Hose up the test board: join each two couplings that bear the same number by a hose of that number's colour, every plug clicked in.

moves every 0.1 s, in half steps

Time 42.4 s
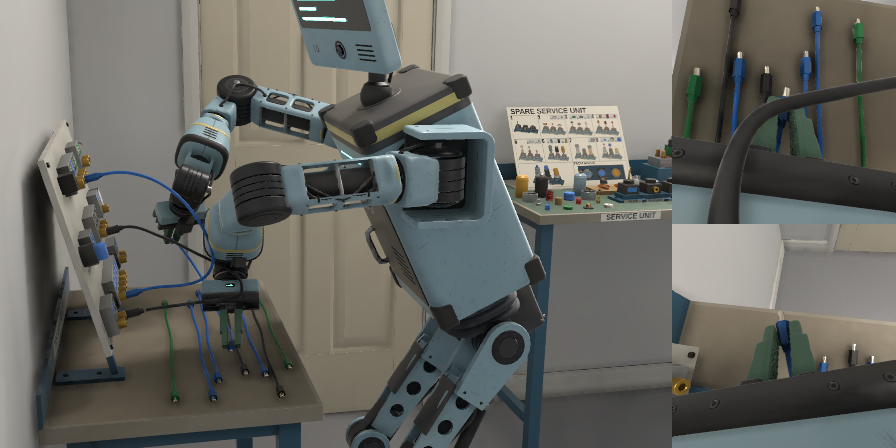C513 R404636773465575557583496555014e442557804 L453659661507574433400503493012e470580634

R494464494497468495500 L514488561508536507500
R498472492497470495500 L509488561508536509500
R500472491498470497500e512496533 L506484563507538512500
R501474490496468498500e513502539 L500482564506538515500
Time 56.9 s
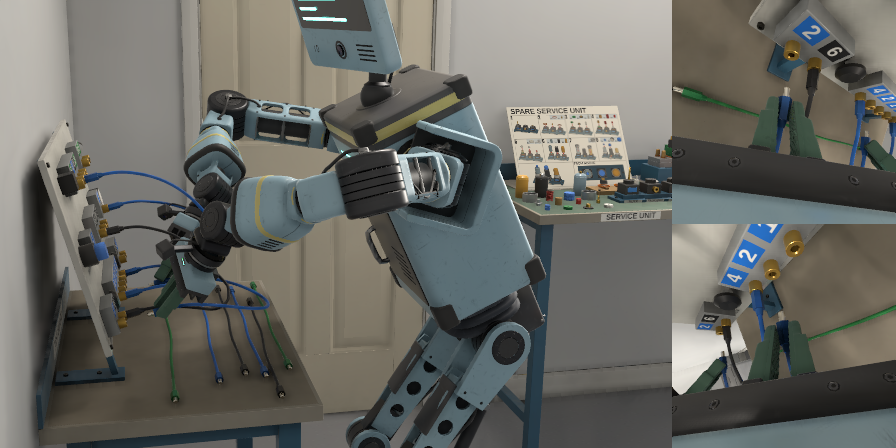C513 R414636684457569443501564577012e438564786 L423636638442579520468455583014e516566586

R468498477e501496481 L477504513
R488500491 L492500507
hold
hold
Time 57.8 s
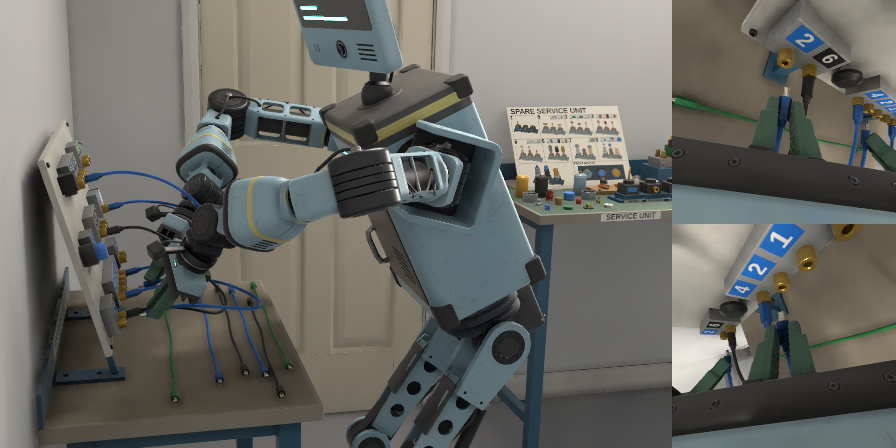C513 R410636683459570441500565576012e438563784 L420636638442579521469455584014e513565587

R476506514500494496500 L482504480
R478504501 L475506489
R481506495 L475506493
R481506495 L479506496
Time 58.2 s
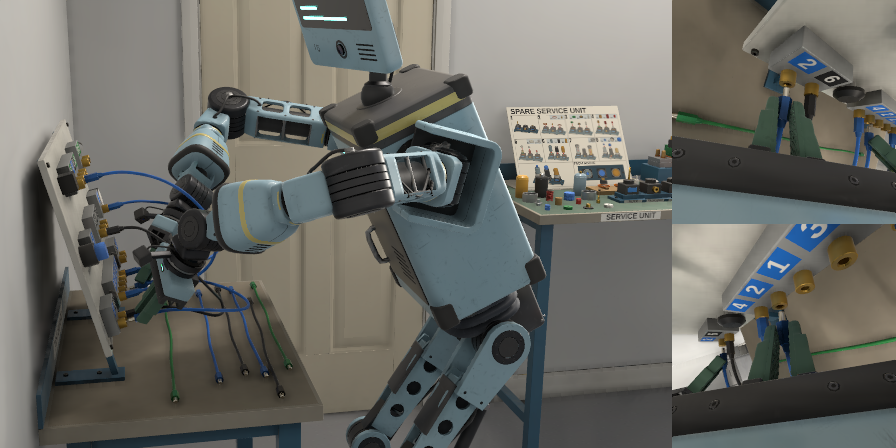C513 R405638684461570440499565576012e438562784 L415637635443579522470454584014e511566588

R477504497 L479504496498498501500
R476502498 L476502495499498503500
R476504498501502502500 L475502493
R470506496 L473502492
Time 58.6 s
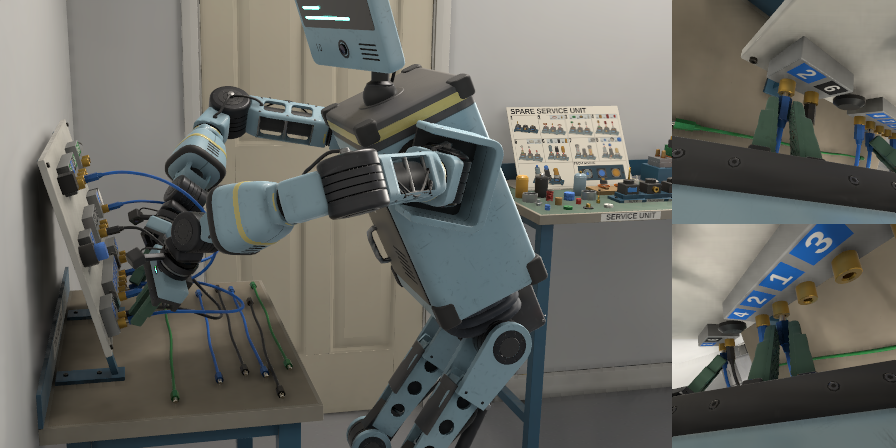C513 R403638683462570440499565576012e438562782 L413638635443579522469455584014e508567590

R468508495 L468506493498498505500
R465510495 L466508492
R462514494498504505500 L468508493
R459516493e499512489 L466510492
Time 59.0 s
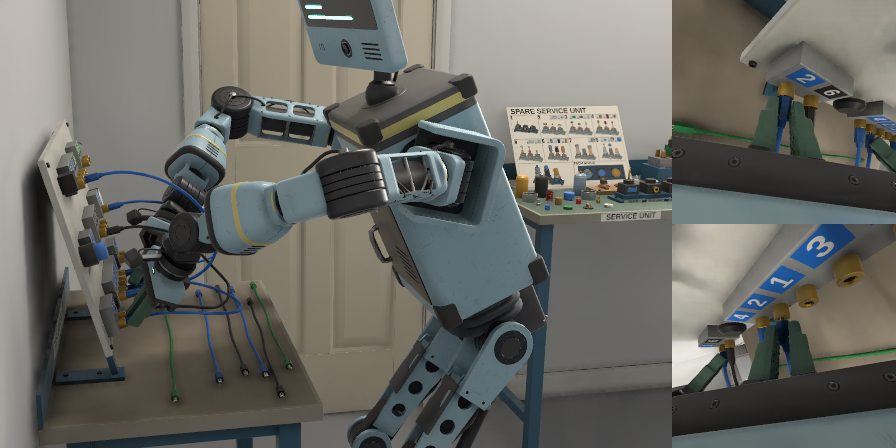C513 R402638683462570439499565576012e438562781 L412638634443579521469455584014e506567591

R459516493500506504500e499508487 L463512491
R458518494e499514489 L463514491
L463516491
R468516495 L466516492
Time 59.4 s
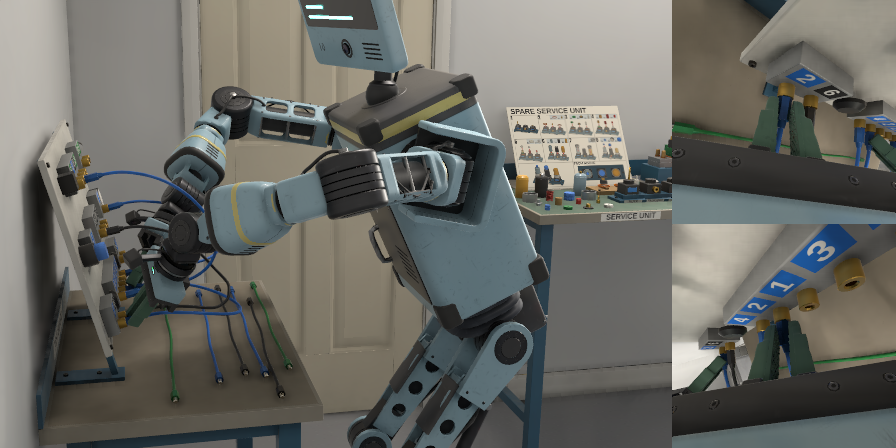C513 R401639683462570439499565576012e438562780 L412638634443579522469455584014e506567591

R477512497501504502500 L474510494
R487506498500502500500 L484506495499500503500
R493502499 L492502498
R498500501 L495500498
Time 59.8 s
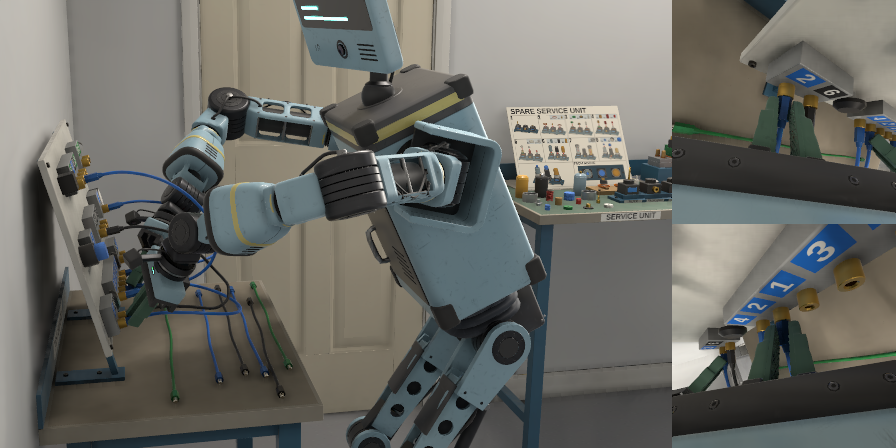C513 R401639683462570439499565576012e438562782 L412638634443579522469455584014e507567590

L495500498
R498500501 L495498498501500502500
hold
R498500501502500499500
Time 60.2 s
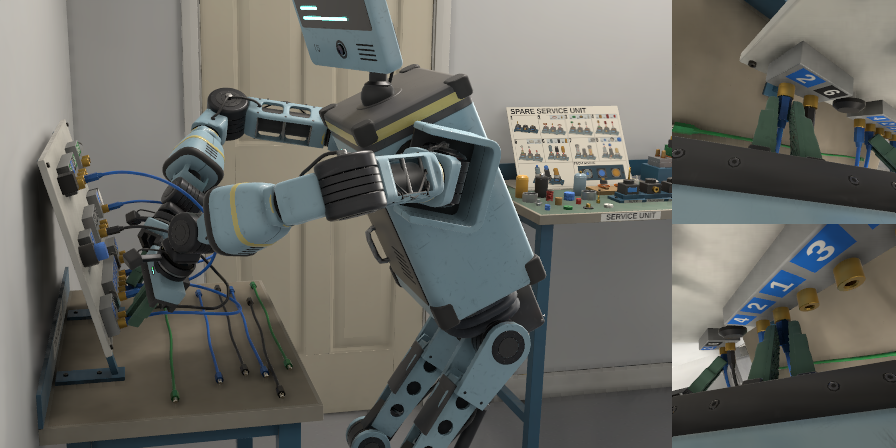C513 R401639683462570440499565576012e438562782 L412638634443579522469454584014e508567590

hold
L497500499
Le498494501
hold
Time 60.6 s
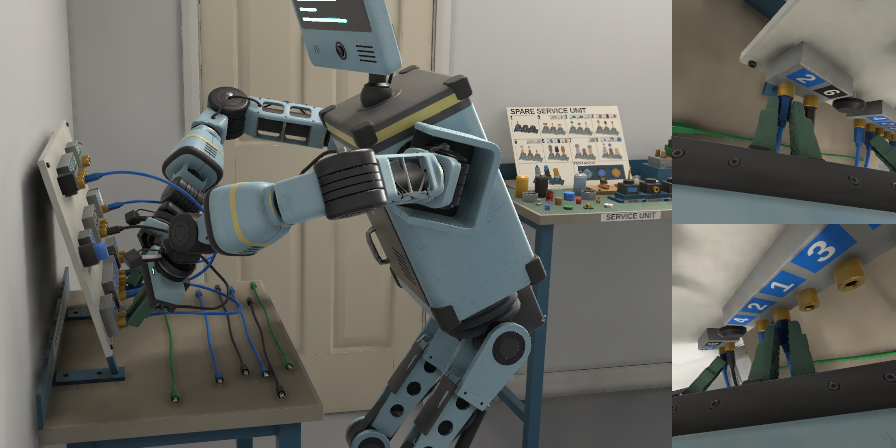C513 R401639683462570440499565576012e438562782 L412638634443579522469454583014e508566590

hold
R501500502500500500510 L497500499500500500510
R501500502500500500509 L497500499500500500508
hold
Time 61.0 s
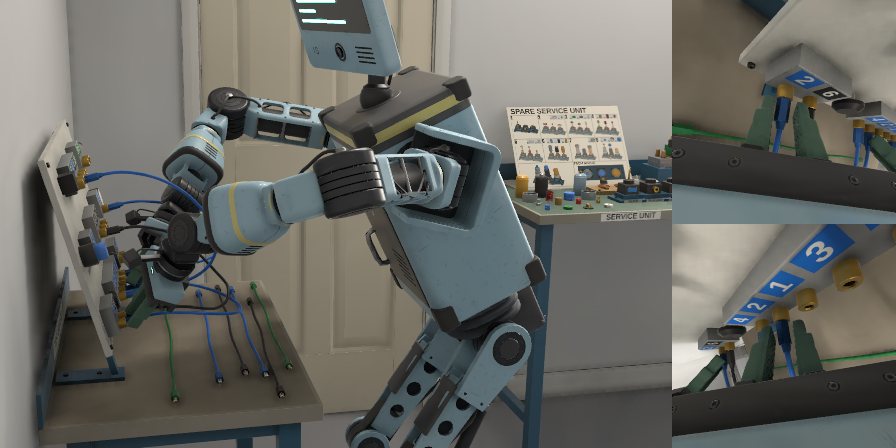C513 R401639683462570440499565576021e438562782 L411638634443579522469454583022e507566590

hold
R503498501 L504498500
R516488512500502500500 L520486498498498501500
R535480526503504501500 L539474496497496499500
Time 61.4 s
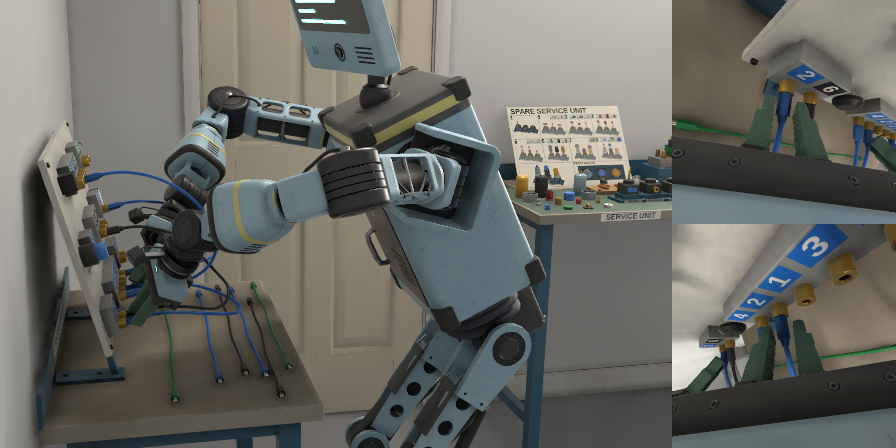C513 R404637685461570440500565576021e438562784 L414636634442579521469455584022e509566589

R560480542506510499500 L561468493496488498500
R577488551511518499500 L575472490493480495500
R583500554512522498500e504486516 L576482489492474493500
R581512553515526498500e502484496 L569494488489470493500
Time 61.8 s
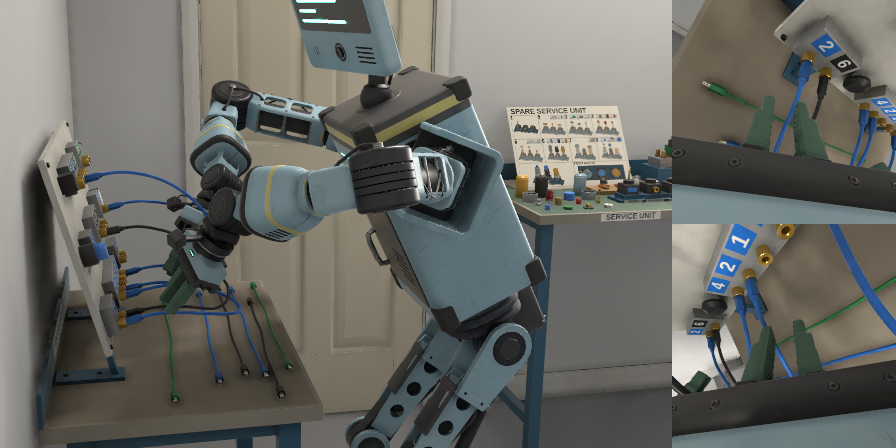C513 R420635696455575452512558580021e439559791 L430631632443582507454461580022e520564584

R574524557519530496500 L565506493489468493500
R566528559519530496500 L561514498489466493500
R556530562519530496500 L559522506488466491500e482494505
R548532565519532496500 L557528511486468492500e467492512
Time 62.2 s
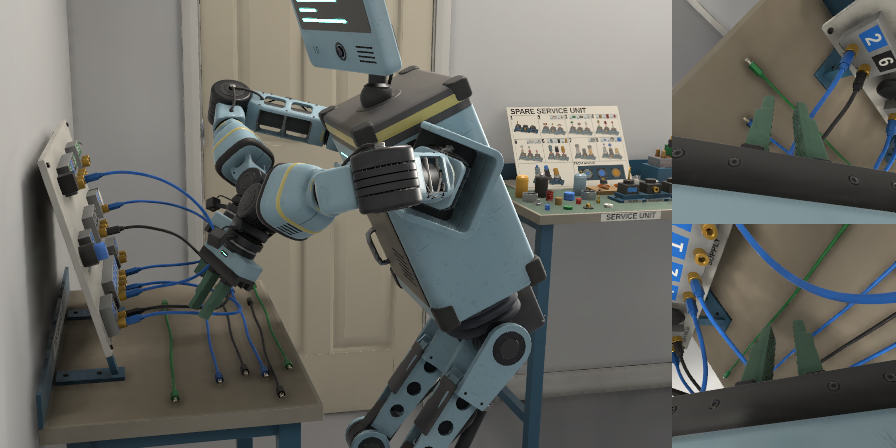C513 R434640709448581474531547583021e439558788 L443634632448584486433470569022e521563584

R540532567520532495500 L555534515487468493500e455496518
R535534570520532495500 L556540519489466493500
R529532571519532496500 L552538523489466493500
R524532574519530496500e499512489 L550540527489468493500
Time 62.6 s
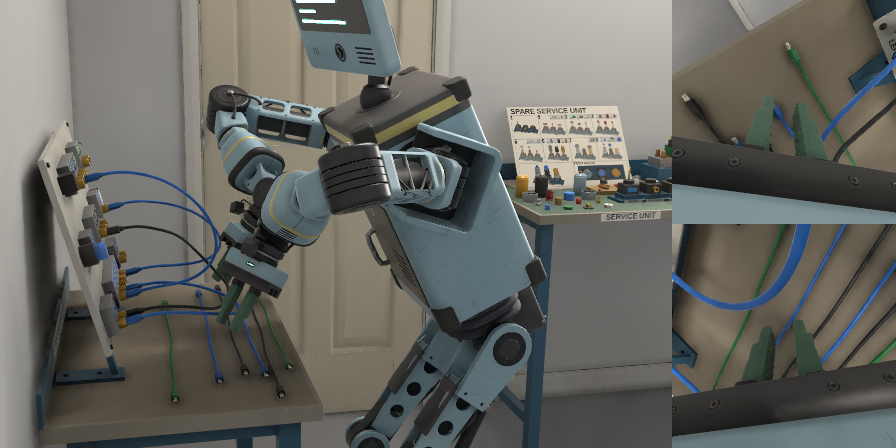C513 R441648724447585498552534578021e438561784 L455642637458584466417479552022e509564589

R517534578519530496500 L548542528487468493500
R512532578519530496500 L547542531487466493500
R509532580518530495500 L545542534488466491500
R502532581518530495500 L540538535489466493500
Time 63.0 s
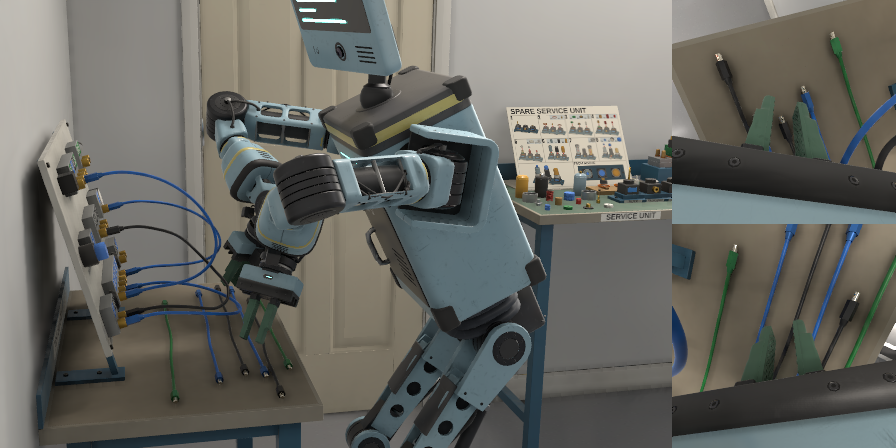C513 R443655742452585521570522568021e438565786 L465651644473582450406488532022e492571601

R498530582519530496500 L536536535489466493500
R495530581519530496500e499518523 L534536536489466493500
R491528577517530497500e499510523 L525536532487466493500
R485524571519530496500e501514522 L516534528487468493500e459530558
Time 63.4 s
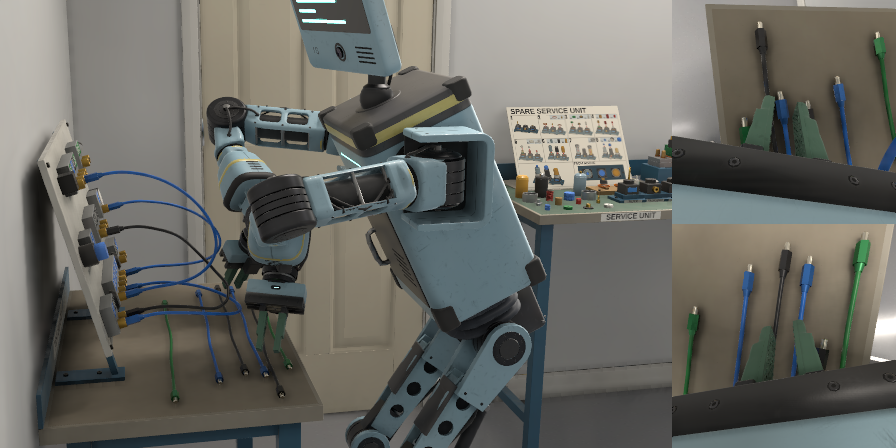C513 R442661759461582543584512553021e437569791 L471659651491578438400495507022e480582614

R481518559519530496500e500516516 L501528518489470493500e467508555
R476512548519532496500 L484522509490470494500e477506541
R467506530519532496500 L462518494493472495500e488510523
R454500512519528496500 L441512481493476495500
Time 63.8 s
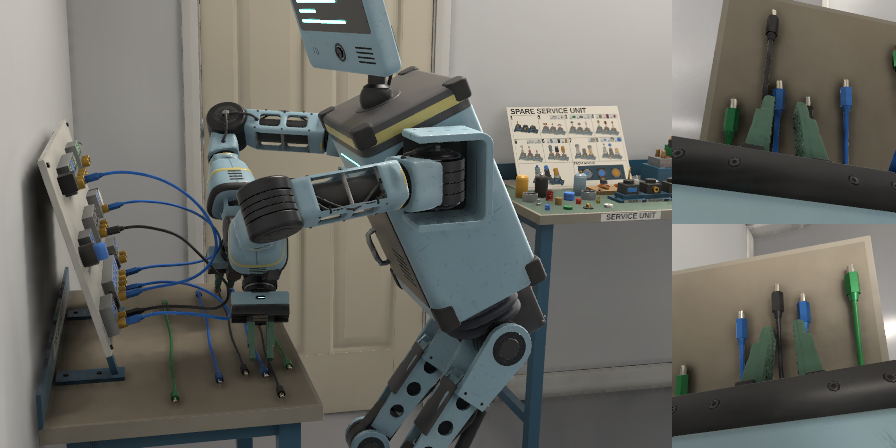C513 R435663768476575562594503533021e437572793 L466664652509573432401499486022e475584623

R444494495514524497500 L421498471494482497500
R439494486510518497500 L413490469496488498500
R449494483506510499500 L426486471
R463496484503504501500 L449488478500498500500
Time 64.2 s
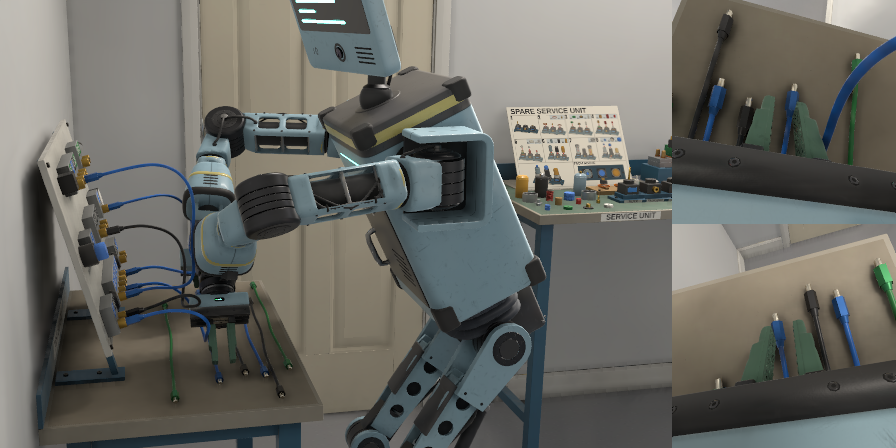C513 R424662765485571569598500522021e437574788 L450662646516571431402501478021e474583625

R481498490 L475492489
hold
R500500500
hold
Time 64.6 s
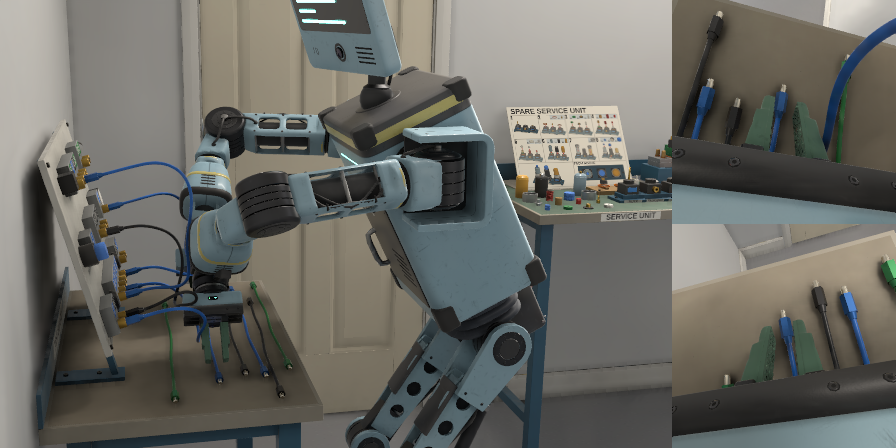C513 R422662765484571569598500522021e437574787 L448661645516571431402500478021e473582625

hold
R495514512500498500500 L504514486
R495528524 L509528474
R496530518 L507530480
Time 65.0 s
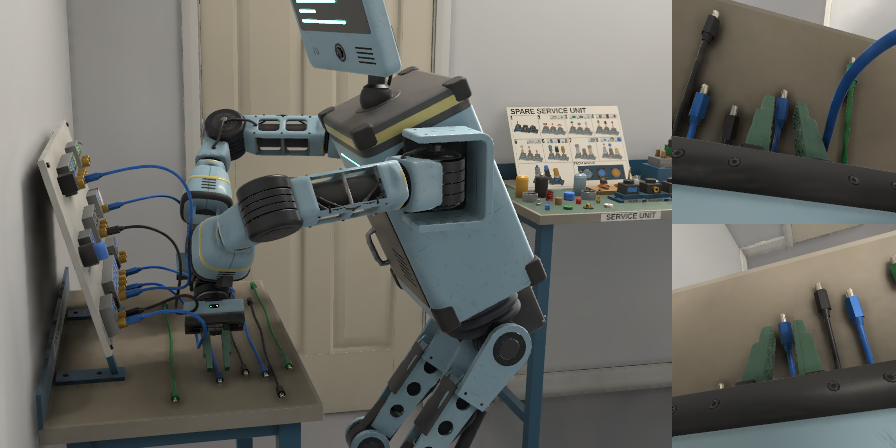C513 R421666768484571569597500523021e437576788 L450665641516571431403500478021e474584624

R498524505 L501524493
R500516500 L500516500
R500510500 L498510501
hold
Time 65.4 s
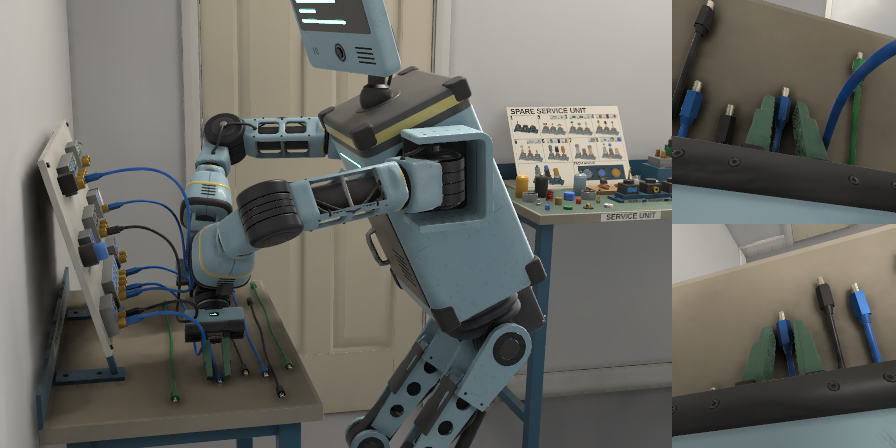C513 R421669768484571569597500523021e437578788 L449668641516571431403500478021e474586624

hold
R500502500500498500479 L500500500500500500479
hold
R499502498500500500500
